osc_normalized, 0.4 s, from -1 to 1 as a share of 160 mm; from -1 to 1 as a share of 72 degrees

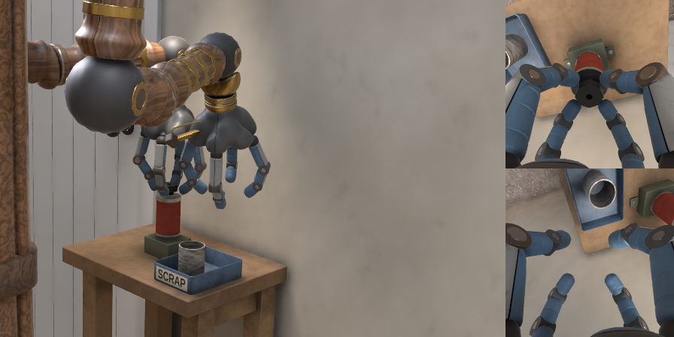R 510 -65 1008, 28 12 -95, 84 44 31, 74, tips 0 -47 179, 46 0 178, 0 46 179, -46 0 179. L 573 141 959, 0 1 -100, -40 92 0, 44, tips 0 32 178, 32 0 179, 0 -32 179, -32 0 179. Camera -745 -1060 1450, 78 58 -24, 61 -79 5

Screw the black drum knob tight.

[0.000, 0.000, 0.000, 0.000, 0.000, 0.000, 0.25, 0.000, 0.000, 0.000, 0.000, 0.000, 0.000, 0.000, 0.000, 0.000, 0.000, 0.000, 0.000, 0.002, -0.004, -0.002, 0.001, 0.001, 0.575, 0.55, 0.000, 0.000, 0.000, 0.000, 0.000, 0.000, 0.000, 0.000, 0.000, 0.000, 0.000, 0.000]
